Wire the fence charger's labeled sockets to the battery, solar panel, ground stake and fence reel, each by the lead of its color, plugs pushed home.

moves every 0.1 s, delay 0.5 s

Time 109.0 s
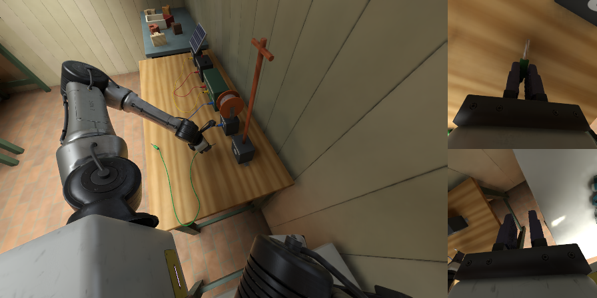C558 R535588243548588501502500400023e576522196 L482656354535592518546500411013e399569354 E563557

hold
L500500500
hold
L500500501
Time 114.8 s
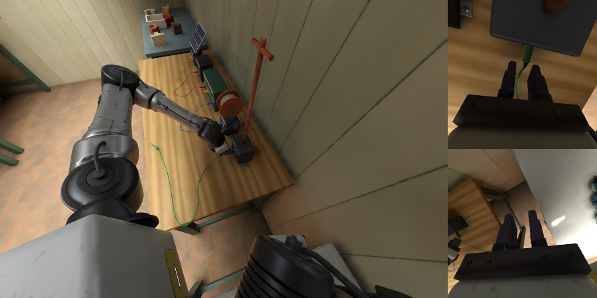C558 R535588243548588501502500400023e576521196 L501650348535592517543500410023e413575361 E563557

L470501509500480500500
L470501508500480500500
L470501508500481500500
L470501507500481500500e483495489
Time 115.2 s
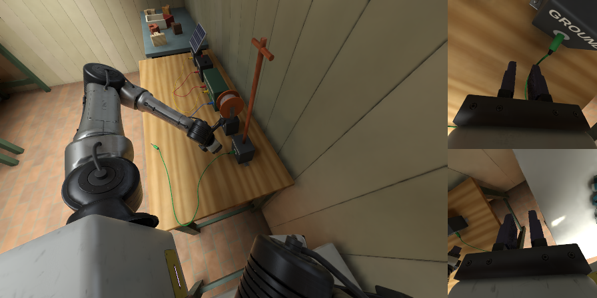C558 R535588243548588501502500400023e575521196 L489650351529592526567500426023e405571357 E563557

L471501506500480500500e483496489
L471502506500480500500e484496489
L470502506500480501500e484495489
L469502506500480501500
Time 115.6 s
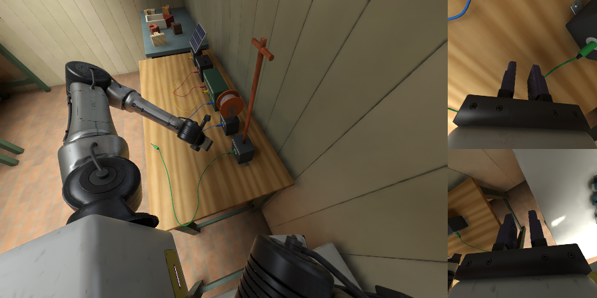C558 R535588243548588501502500400023e575522196 L475651355519592534587500451023e397568353 E563557

L470502505500481500500
L470502504500481500500
L469502504500480500500
L469502503500480500500
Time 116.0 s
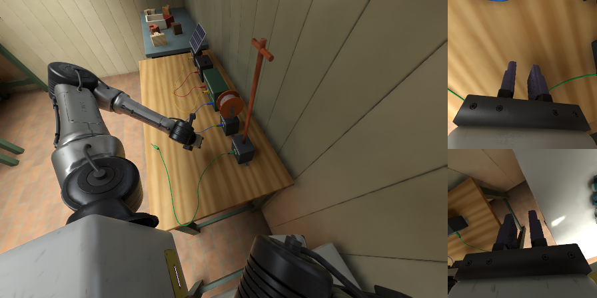C558 R535588243548588501502500400023e576522196 L464652358510592538597500475023e390566348 E563557

L469502503500480500500
L469502503500481500500e486498485
L470503502500481500500
L470503501500480500500
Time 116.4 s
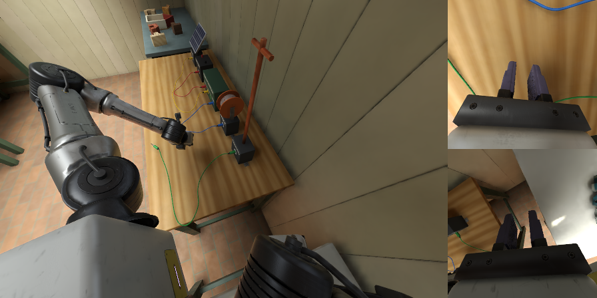C558 R535588243548588501502500400023e576522196 L449653360497592539600500507023e384564343 E563557

L469503502500480500500
L469502502500480500500
L469503501500480500500
L470503501500481500500e490500486
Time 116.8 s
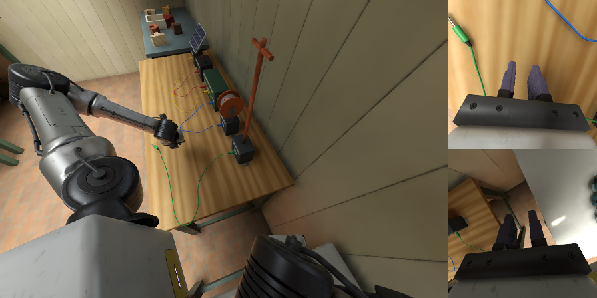C558 R535588243548588501502500400023e576522196 L438653361488592537595500532023e378562337 E563557

L470503501500481500500e490500486
L472502500500482500500e491499487
L477502500500485500500e493498490
L484502500499489500500e495500493
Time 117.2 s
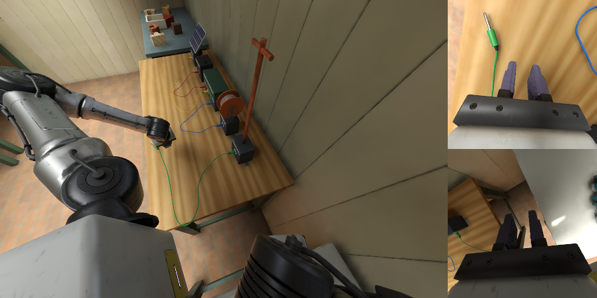C558 R535588243548588501502500400023e576522196 L425655361478592532581499558023e374561331 E563557

L490501501500494501500e497501496
L496500500500498501500
hold
hold
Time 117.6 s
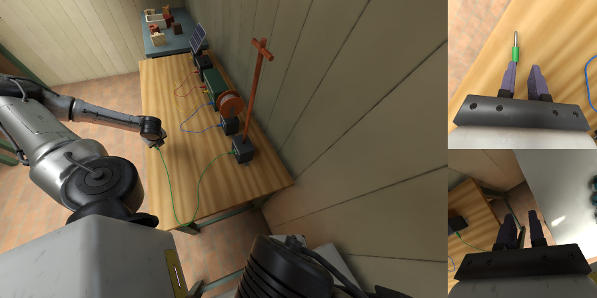C558 R535588243548588501502500400023e576522196 L413656361470592525564499577023e370560326 E563557

hold
L500508501500499500500
L500516501500498500500
L500523501
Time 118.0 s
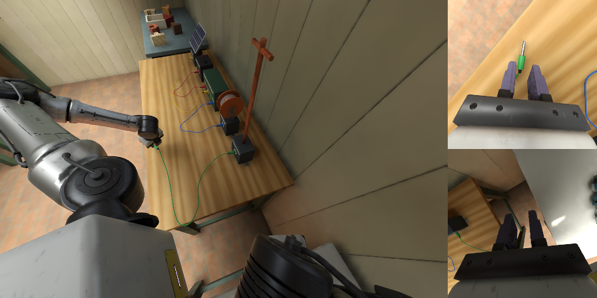C558 R535588243548588501502500400023e576522196 L411656362468592523560500580023e369561325 E563557

L500524500500499499500
L500520500
L500514499
L500507500
hold
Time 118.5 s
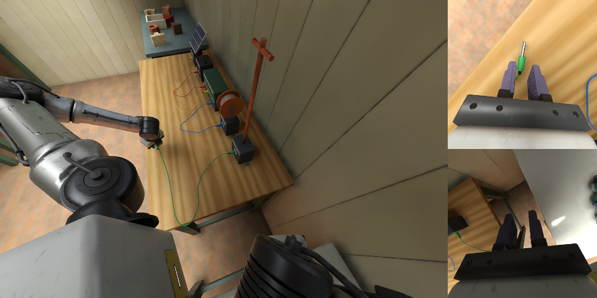C558 R535588243548588501502500400023e576522196 L411660362468592523558500581023e371563328 E563557

hold
L500501500500500500477
hold
hold
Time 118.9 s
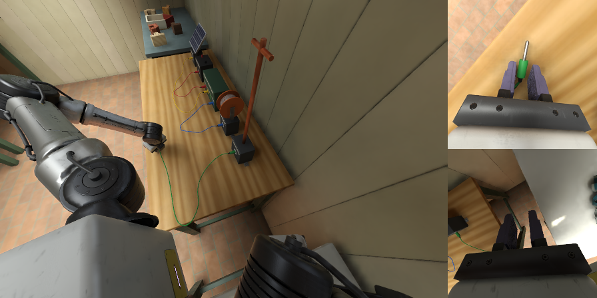C558 R535588243548588501502500400023e576522196 L411668362468592523558500582023e373566331 E563557

hold
hold
hold
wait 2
L501496501
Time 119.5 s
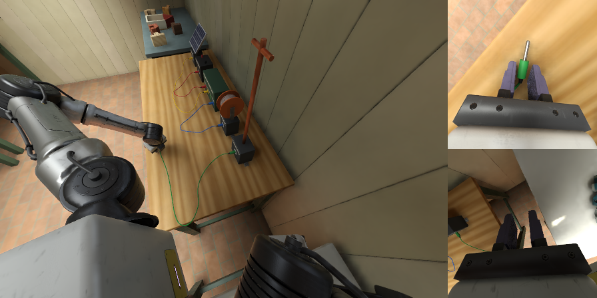C558 R535588243548588501502500400023e576522196 L411668362468592522558500582017e373565331 E563557

L501487501
L502477504500503501500e492491489
L504471509499507501500e493489489
L509474516498512502500e499490497
L512483523498516502500
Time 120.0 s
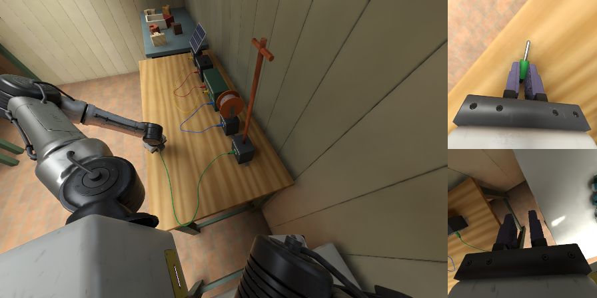C558 R535588243548588501502500400023e575522196 L411667362469592522558500582013e373565331 E563557

L514491527498519502500
L515494527498519503500
L515494526498519503500
L515493526498520503500
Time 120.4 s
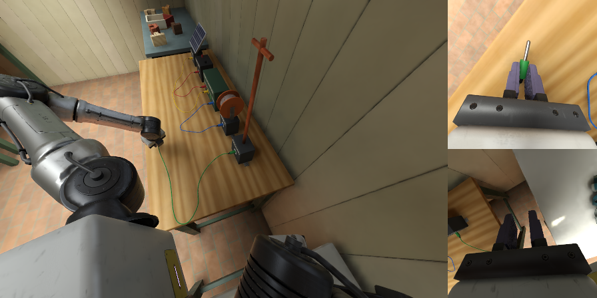C558 R535588243548588501502500400023e576522196 L413657365469592524565502576013e371561328 E563557

L514493526499520503500
L514494527499519503500
L515494527499519503500
L515495526499519503500e509504510
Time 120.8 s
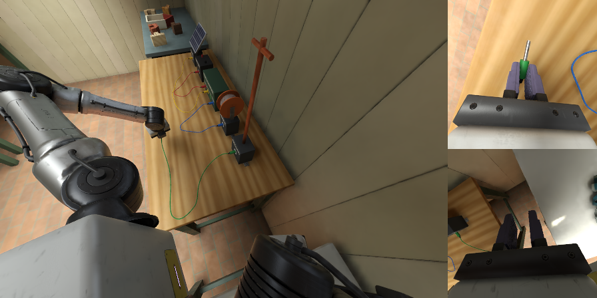C558 R535588243548588501502500400023e575521196 L419654376473592529583507555013e375560333 E563557

L515496526500519503500e508505509
L515496526500520504500
L514496526500520504500
L514497526500519503500
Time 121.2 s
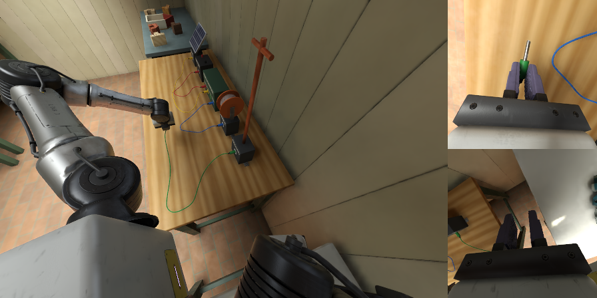C558 R535588243548588501502500400023e575521196 L425651388478591534595512529013e380559338 E563557

L514498526500519503500
L515499526501519504500
L515500526501519504500
L516500526502519503500
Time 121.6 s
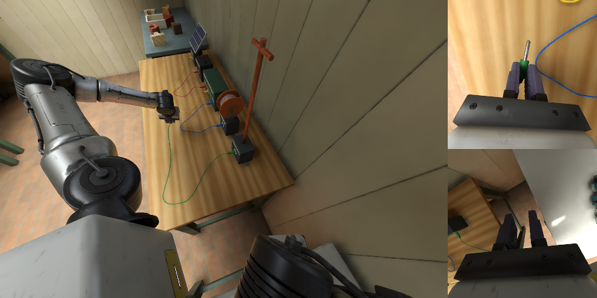C558 R535588243548588501502500400023e575522196 L431649399484591539599517500013e384561342 E563557

L515501526502520503500
L515502526502520503500
L515502526502519503500
L515503526502519503500
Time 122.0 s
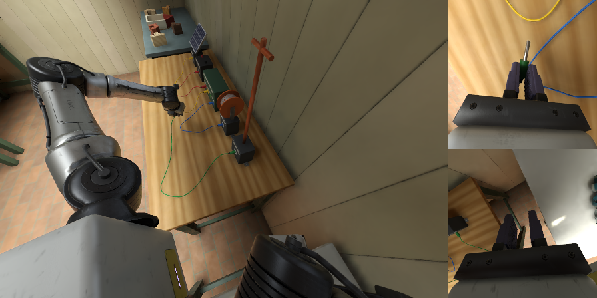C558 R535588243548588501502500400023e576522196 L438649410491590543594522473013e389562347 E563557

L515504526502519503500
L515504526503520503500
L515504525503520503500
L515504525503519502500
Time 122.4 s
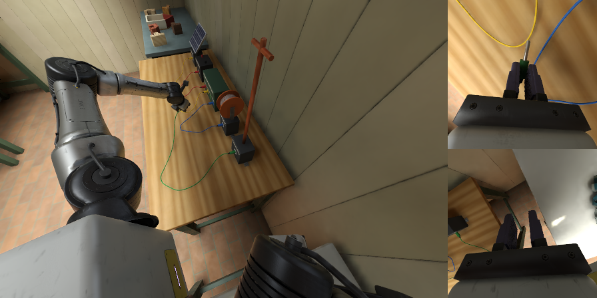C558 R535588243548588501502500400023e576521196 L444650421500588547581527449013e395565351 E563557

L516504526503519502500
L516504526503520502500
L517506525503519502500
L519508524503517502500
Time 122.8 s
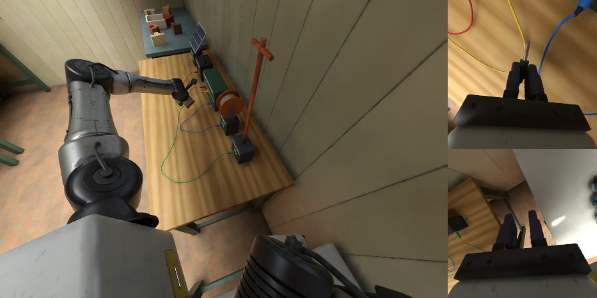C558 R535588243548588501502500400023e576521196 L451651432510587548562532429013e402569356 E563557

L521509519503512501500
L520510512502506500500
L514508506
hold
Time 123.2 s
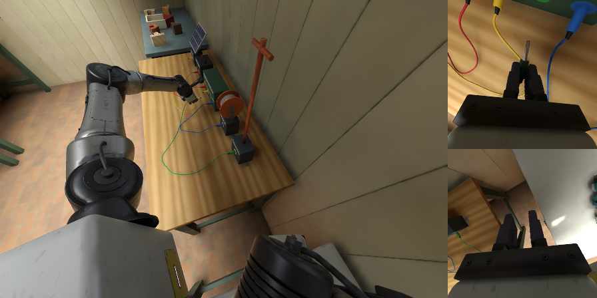C558 R535588243548588501502500400023e576521196 L457653443521586547540537416013e411574360 E563557

hold
hold
L500500500
L501500500
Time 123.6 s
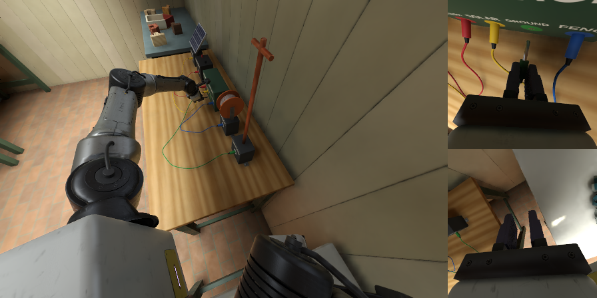C558 R535588243548588501502500400023e575521196 L465657449526585547530539413013e421580363 E563557

L504500502499500501500
L508500503
L510500503
L509500503
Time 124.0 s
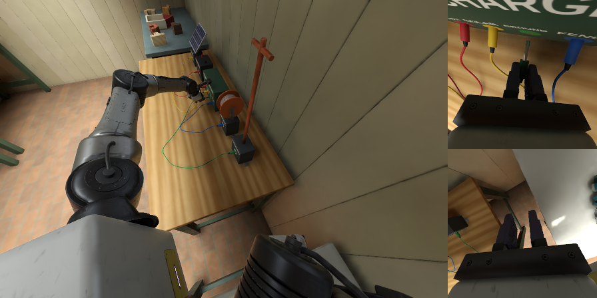C558 R535588243548588501502500400023e575522196 L466657449526584547530539413013e421580363 E563557

L509500503
L510500503
L511500503e511500502
L512499503501501499500
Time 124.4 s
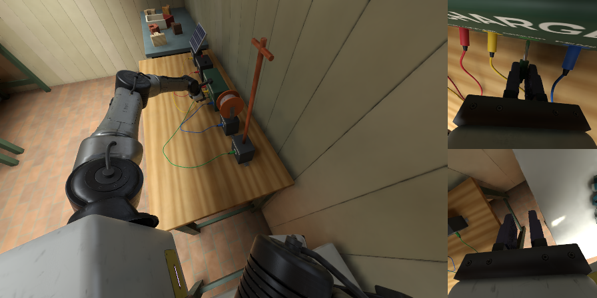C558 R535588243548588501502500400023e575522196 L468658450525585546530539413013e424581363 E563557

L512498503
L514498504501501497500
L517497504
L518496504501502496500
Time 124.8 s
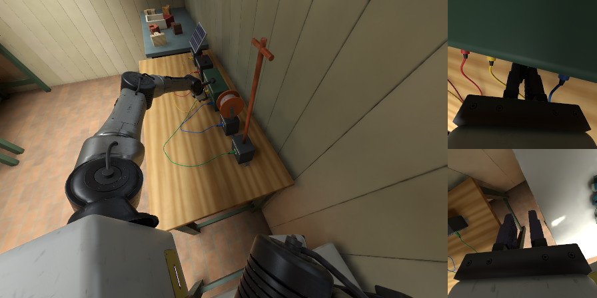C558 R535588243548588501502500400023e576522196 L472658451525585546530539413013e427582364 E563557

L516495503
L518495504502502496500
hold
L518494504
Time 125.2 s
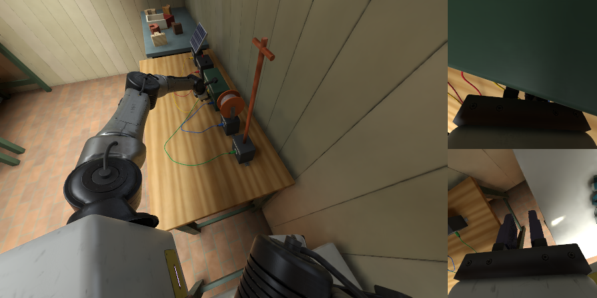C558 R535588243548588501502500400023e576522197 L475658452525585546530539413013e431583365 E563557

hold
hold
L512496503501501497500
L506498501501501499500
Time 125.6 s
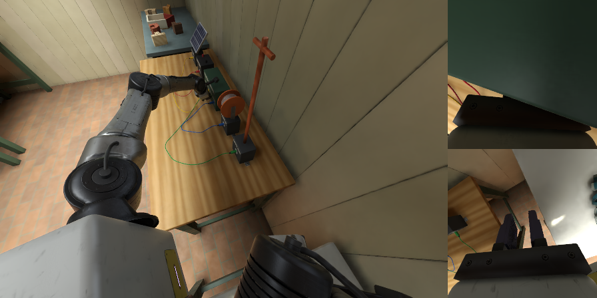C558 R535588243547588501502500400023e576521197 L475658452526585546529539413013e432583365 E563557

L502499500501500500500
L500500499500500500500
L500500499
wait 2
L500500499500501500510
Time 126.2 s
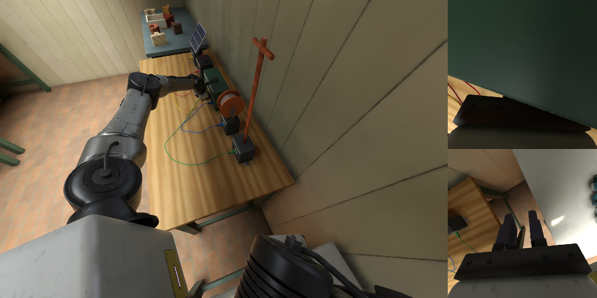C558 R535588243548588501502500400023e576522197 L474658452525585546529539413013e430583365 E563557

hold
hold
hold
hold
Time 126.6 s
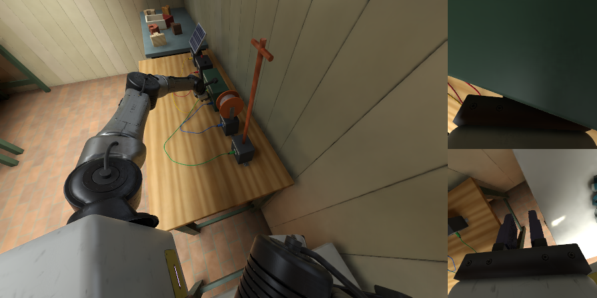C558 R535588243548588501502500400023e576522196 L474658452525585546529539413013e430583364 E563557

hold
L498495498
L496488494
L490481487499500500500
L482476480496500499500
L471476475493500497537
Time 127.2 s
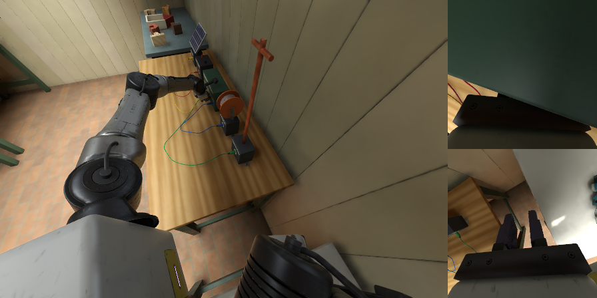C558 R535588243548588501502500400023e576522196 L474658451525585546529539413023e429583364 E563557

L462479471490500497500
L458482469489500496500
L459483469489500496500e459484480
L465486474490500497500e467489482
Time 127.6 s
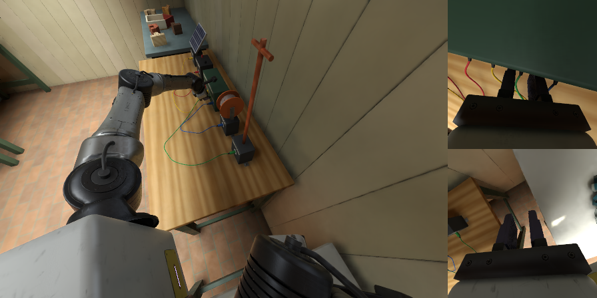C558 R535588243548588501502500400023e576522196 L471652448525585545529538412023e419577363 E563557

L474490481492500498500e477494486
L485494489495500498500
hold
hold
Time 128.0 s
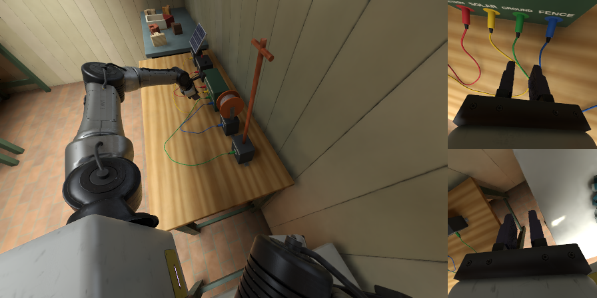C558 R535588243548588501502500400023e576522196 L454642434530590532531523408040e401568355 E563557

hold
hold
hold
hold
